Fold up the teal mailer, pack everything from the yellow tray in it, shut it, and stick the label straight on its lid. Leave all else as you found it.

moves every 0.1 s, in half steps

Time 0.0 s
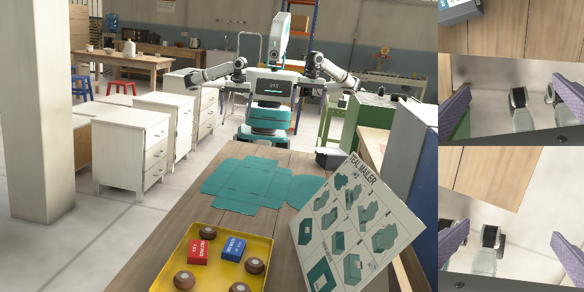C519 R533617710500600500400500504128e473582741 L620600690500600500400500504128e681565721

hold
B500500498
B500500494
B500500489
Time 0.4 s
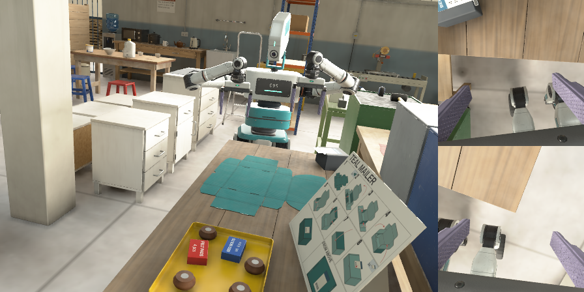C519 R532617711500600500400500505128e472582742 L619600689500600500400500505128e680565720

B500500483
B500500476
R498500501 B500500471
L497500499 B500500466
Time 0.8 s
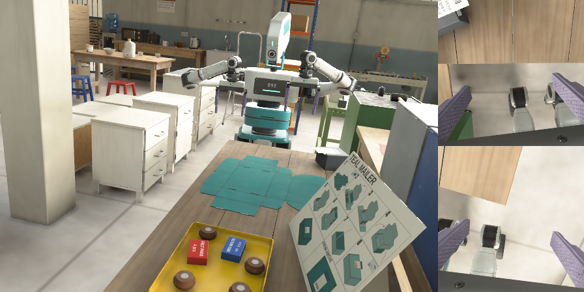C519 R525617716500600500401500513128e468582750 L610600687500600500401500513128e674565714

B500500460
B500500455
B500500451
B500500446
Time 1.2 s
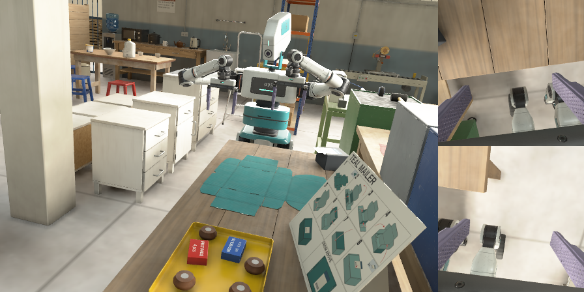C519 R513617726500600500404500527128e462582767 L593600686500600500404500527128e661565704

B500500441
R498500501 B500500437
B500500434
B500500431
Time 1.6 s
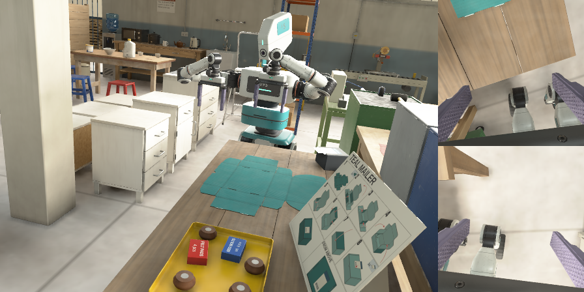C519 R499617743500600500411500545128e457582793 L569600688500600500411500546128e640565692

B500500427
L498500501 B500500424
B500500422
B500500420
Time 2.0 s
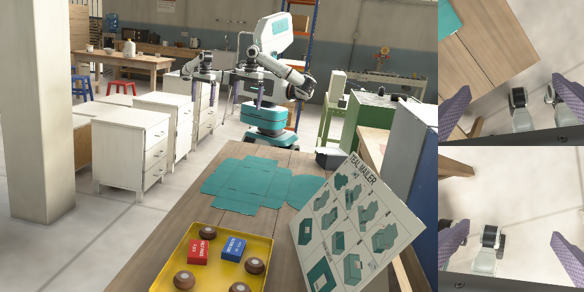C519 R488617763500600500422500563128e458582824 L546600694500600500422500563128e613565683

B500500419
B500500418
B500500417
B500500416
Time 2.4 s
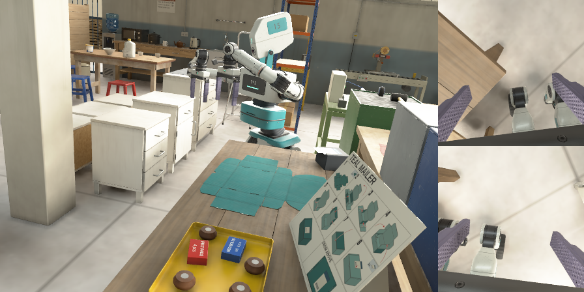C519 R481617794500600500443500582128e468582857 L516600712500600500443500583128e581565682

B500500416
B500500416
B500500417
B500500419
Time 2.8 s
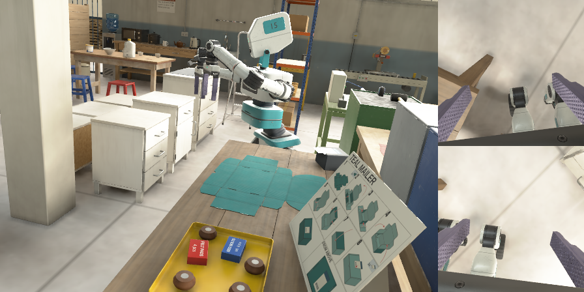C519 R481617819500600500463500593128e485582887 L497600731500600500464500593128e550565688

B500500421
B500500422
B500500425
B500500428
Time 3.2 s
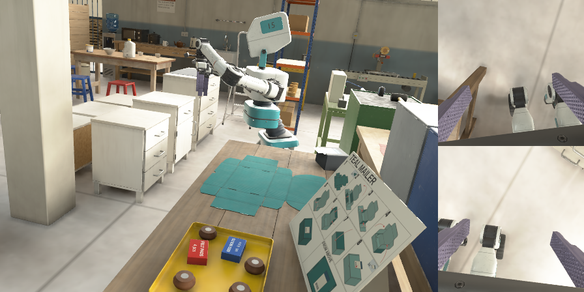C519 R488617845500600500487500599128e508582909 L482600755500600500487500599128e523565701

B500500431
B500500434
B500500438
B500500442
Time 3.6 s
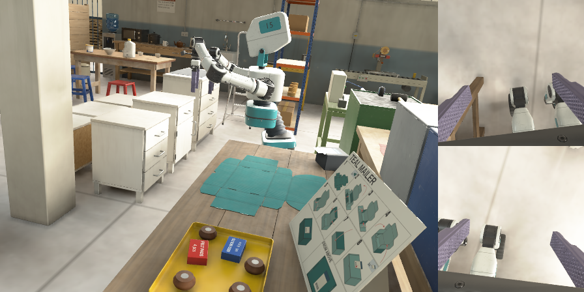C519 R498617865500600500507500600128e531582924 L475600778500600500508500600128e504565717

B500500446
B500500451
L499500498 B500500456
R499500498 B500500461
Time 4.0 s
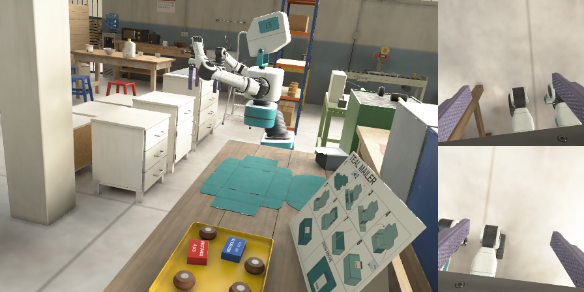C519 R510617879500600500524500597128e551582931 L472600798500600500524500597128e491565731

B500500467
L502500499 B500500472
B500500477
B500500483
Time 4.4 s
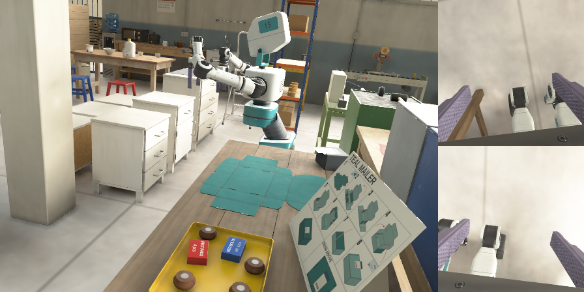C519 R516617885500600500531500595128e562582934 L472600807500600500532500595128e485565740

R499500498 L499500498 B500500489
hold
B501500500
B505500504
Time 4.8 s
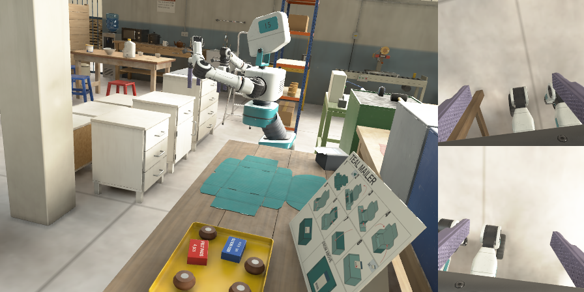C519 R517617886500600500533500594128e564582935 L472600809500600500533500594128e484565742

B509500508
B513500513
B517500517
B522500520
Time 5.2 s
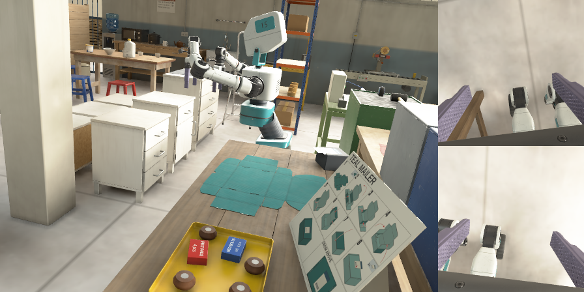C519 R507616885500600500529500596128e554582936 L466600806500600500529500596128e481565740

B526501523
B529501527
B532501531
B536501535
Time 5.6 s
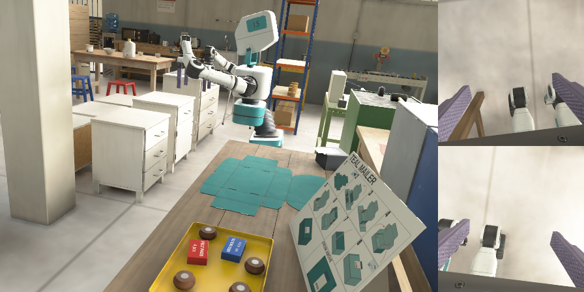C519 R487617881500600500520500598128e531582936 L453600799500600500521500598128e475565735

L499500498 B541501538
B544502541
B547502544
R499500498 B550502547
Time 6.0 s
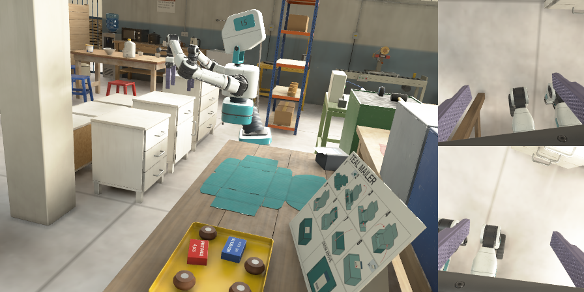C519 R459617872500600500507500600128e496582932 L435600786500600500508500600128e466565726

B553502550
B556503553
B559503556
B561504558
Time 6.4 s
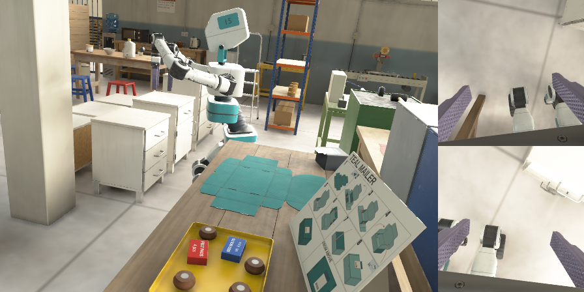C519 R429617858500600500493500600128e453582922 L418600769500600500493500600128e456565713

B563504560
B565504562
B567504563
B569504565
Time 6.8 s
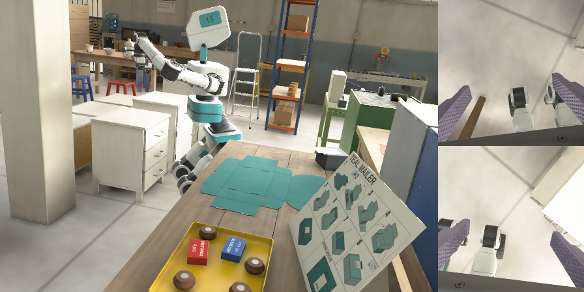C519 R393617834500600500474500597128e405582900 L400600744500600500474500597128e448565696

L502500499 B570504566
B572504568
B573504568
B573505569
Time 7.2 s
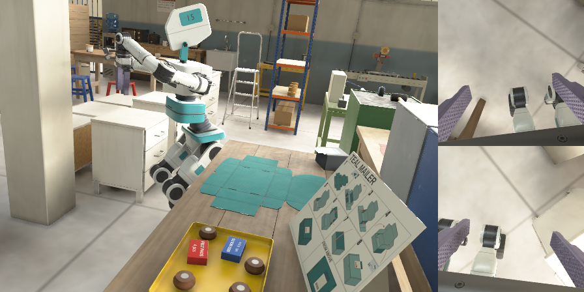C519 R356617795500600500452500588128e358582867 L384600709500600500452500588128e443565676

B573505570
B574505570
B574505570
B574505570
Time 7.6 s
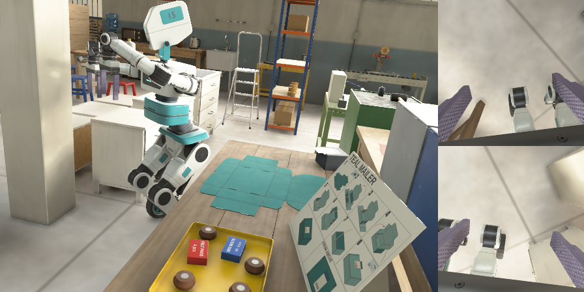C519 R332617752500600500434500575128e318582823 L378600674500600500434500575128e442565654

B573504569
B572504568
B572504568
B571505567
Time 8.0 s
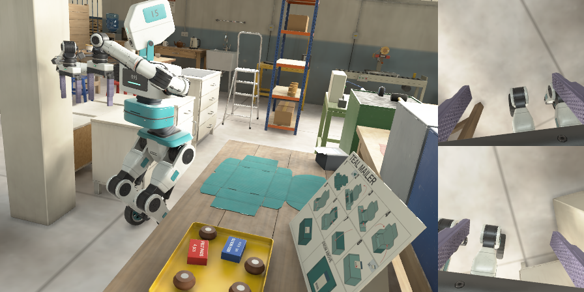C519 R317617706500600500420500560128e288582772 L378600640500600500420500560128e445565634

B569504565
B567504564
B566504562
B564504560
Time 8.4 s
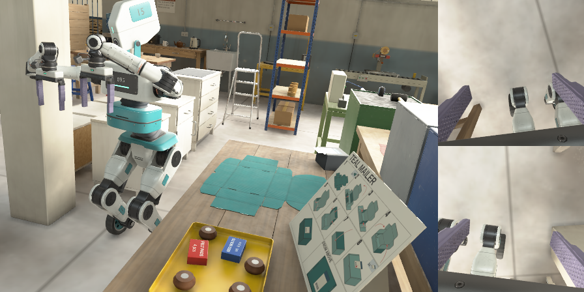C519 R313617667500600500411500545128e271582720 L384600612500600500411500545128e452565615

B562503558
B559503556
L500500500 B556503554
B554502551
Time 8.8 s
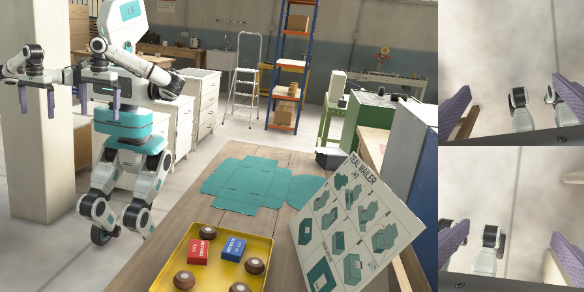C519 R316617622500600500404500527128e265582672 L397600583500600500404500527128e462565601

B551502548
B548502545
B544502542
B541501539
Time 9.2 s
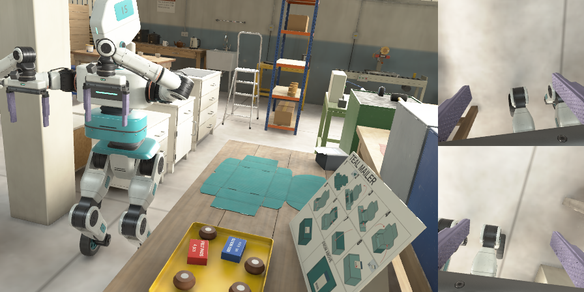C519 R324617592500600500401500513128e266582633 L409600564500600500401500514128e471565590

B537501535
B534501532
B530501529
L498500501 B526501525
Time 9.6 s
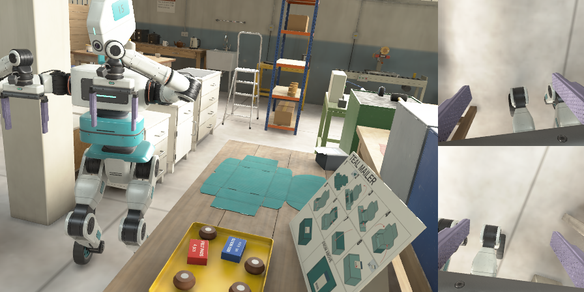C519 R331617572500600500400500504128e270582605 L419600552500600500400500504128e478565584

B522500521
B518500517
R498500501 B514500513
L500500500 B510500509
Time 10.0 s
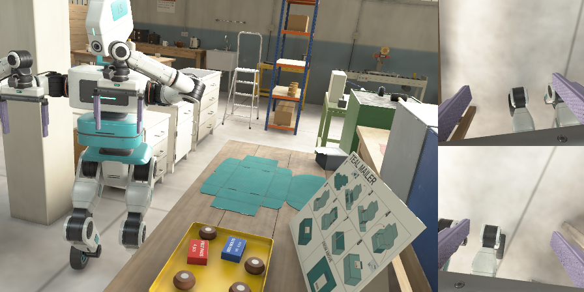C519 R336617562500600500400500499128e274582591 L424600546500600500400500499128e482565581

B506500505
B503500503
B502500506
B503500513
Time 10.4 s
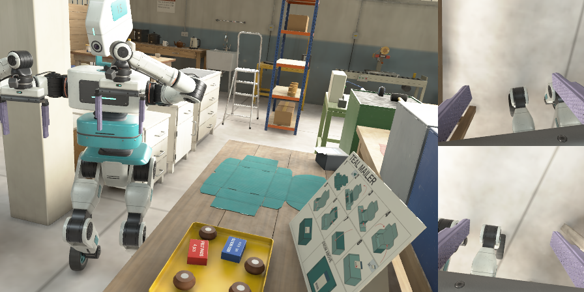C519 R337617560500600500400500497128e275582587 L426600545500600500400500497128e484565580

B505500522
B507500530
B509500538
R502500499 B511501545
